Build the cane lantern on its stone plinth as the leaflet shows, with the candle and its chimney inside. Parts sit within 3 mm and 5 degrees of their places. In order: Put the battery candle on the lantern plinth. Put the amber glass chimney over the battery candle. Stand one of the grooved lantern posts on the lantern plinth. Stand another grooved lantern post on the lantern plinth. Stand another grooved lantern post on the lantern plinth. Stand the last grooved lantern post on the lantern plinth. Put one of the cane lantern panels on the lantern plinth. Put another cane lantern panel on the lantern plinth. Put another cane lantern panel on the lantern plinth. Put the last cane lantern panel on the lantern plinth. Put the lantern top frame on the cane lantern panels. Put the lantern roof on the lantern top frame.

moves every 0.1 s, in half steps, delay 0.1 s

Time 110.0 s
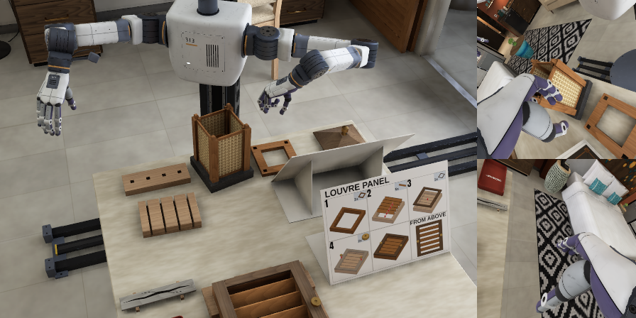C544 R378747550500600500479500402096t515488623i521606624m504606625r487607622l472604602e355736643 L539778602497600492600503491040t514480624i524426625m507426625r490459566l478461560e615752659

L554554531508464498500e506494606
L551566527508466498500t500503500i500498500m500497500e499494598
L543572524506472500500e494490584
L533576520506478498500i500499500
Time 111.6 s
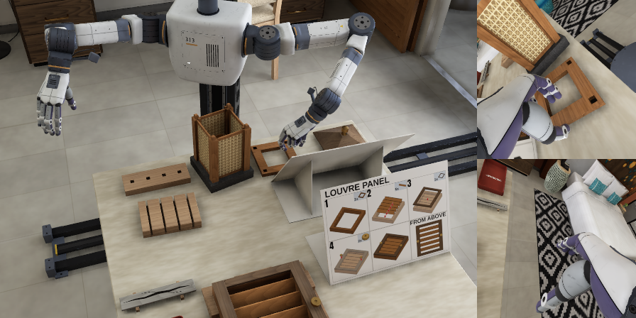C544 R378747550500600500479500402096t515488623i521606624m504606625r487607622l472604602e355736643 L555828611500600500596500527048t515485624i524422625m507422625r490459566l478461560e615747679

L500498500500498500500
L500500500
hold
L500502500t500499500
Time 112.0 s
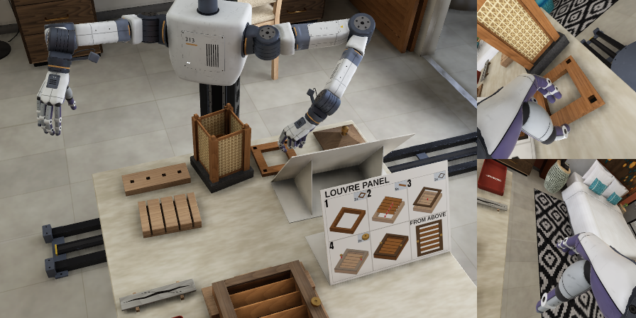C544 R378747550500600500479500402096t515488623i521606624m504606625r487607622l472604602e355736643 L555828611500600500596500528048t515485624i524422625m507422625r490459566l478461560e615747680

L500512500i500501500e502506500
L500524500i499500500e502512492
L500528500t501492500i499504500m499504500l501500499e501510488
L500526498t500496500i500504500l501500500
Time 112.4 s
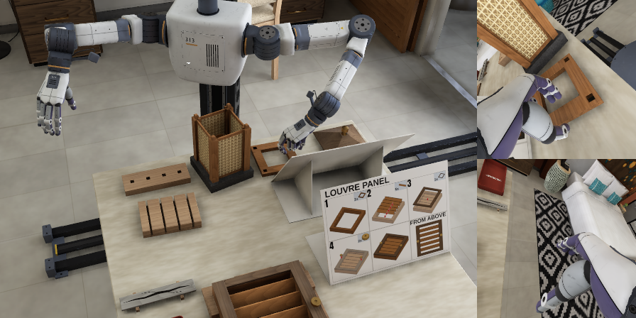C544 R378747550500600500479500402096t515488623i521606624m504606625r487607622l472604602e355736643 L555832611500600500596500528045t515483624i523423625m507423625r490459566l478461560e615748678

L500526500t500489500i500511500m500512500
L500528500t500490500i500511500m500512500
Lt500498500i500502500m500502500
L500508500t501491498i499503499m500503498r500500499l500499498
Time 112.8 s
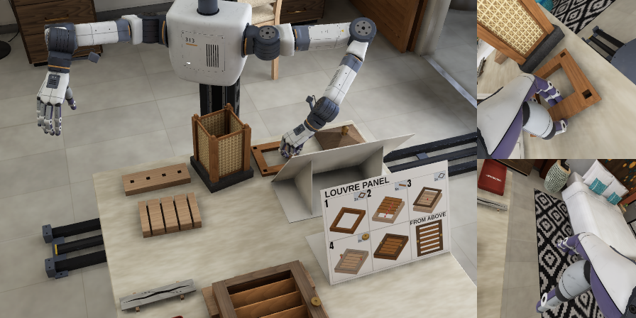C544 R377747550500600500479500402096t515488623i521606624m504606625r487607622l472604602e355736643 L555836611500600500596500527029t515475625i524432625m506432626r490459566l479461560e616749676

Lt502479493i499508497m500508496r500500497l500500497
Lt503471490i498513496m499513495l501500497
Lt503473490r500500497l501500497
L498484500t503472490i499515496m499515495r500500497
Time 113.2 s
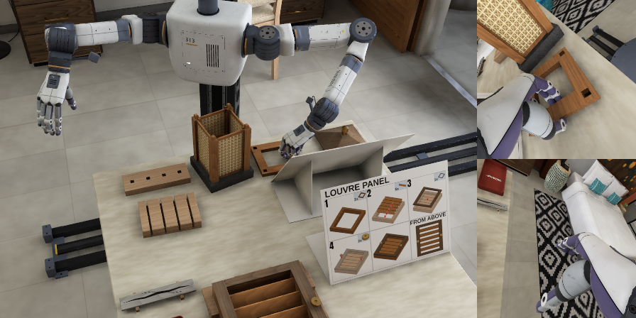C544 R378747550500600500479500402096t515488623i521606624m504606625r487607622l472604602e355736643 L555837611500600500596500527026t515472624i523432625m506432625r490459562l479461556e616749676

L500454500i499515496l500500498
L500426500r500500497l500500498
L498412500m500515494l500499498
L498408500
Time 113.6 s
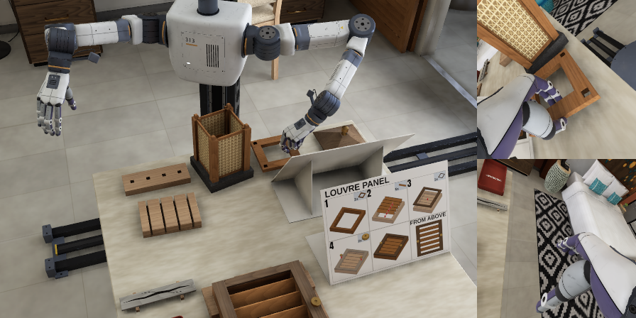C544 R378747550500600500479500402096t515488623i521606624m504606625r487607622l472604602e355736643 L555824611500600500596500528025t515472624i524432625m506432625r490460559l479460554e615747681

L496410500r500499498l500499498
L496410500
L494408500e497506518
L492406500r500499499l500499499e499508510
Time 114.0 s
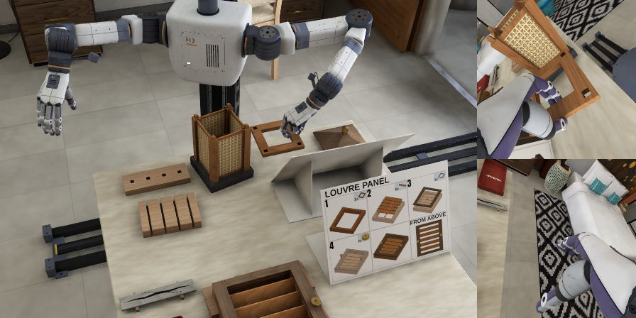C544 R378747550500600500479500402096t515488623i521606624m504606625r487607622l472604602e355736643 L554806611500600500596500528025t515472624i524432625m507432625r490459557l478459552e614747687

L490404501500498500500e500508504
L486404499e504508494
L482402499500498502500r500499499
L474400499500496502500
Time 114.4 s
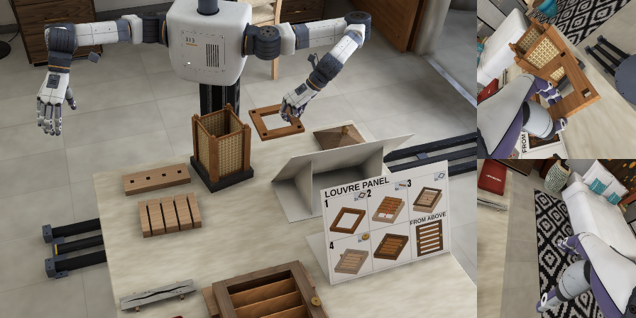C544 R378747550500600500479500402096t515488623i521606624m504606625r487607622l472604602e355736643 L552787611500600500596500529025t515472624i524432625m507432625r490458557l478459551e614748686

L462402502500494502500
L450418503500494502500
L442446503500494502500
L430472498500492502500
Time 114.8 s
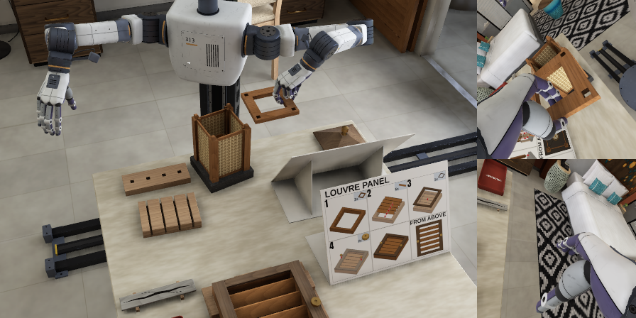C544 R378747550500600500479500402096t515488623i521606624m504606625r487607622l472604602e355736643 L541770612500600499594500533025t515472624i524432625m507432625r490457556l478459551e616749676

L413484493500488504500
L401490485500488504500
L392490474500486504500
L402492465498486504500
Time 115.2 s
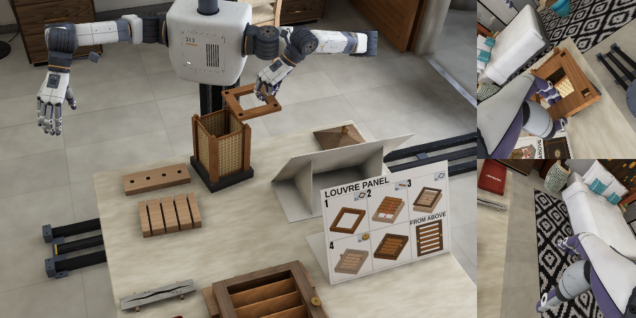C544 R378747550500600500479500402096t515488623i521606624m504606625r487607622l472604602e355736643 L522768608498600499591502541025t515472624i524432625m507432625r490457556l478459551e614751653

L420494466498488504500
L434498467498490502500
L432506463498490502500e455510400
L440524467498492502500
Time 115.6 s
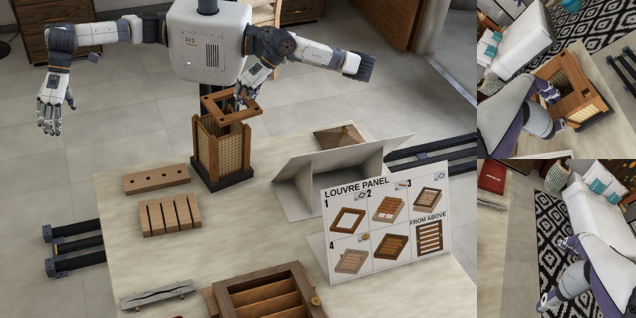C544 R378747550500600500479500402096t515488623i521606624m504606625r487607622l472604602e355736643 L509768602497600499588503547025t515472624i524432625m507432625r490457556l478459551e605755628

L461538478
L484540491500498502500
hold
hold
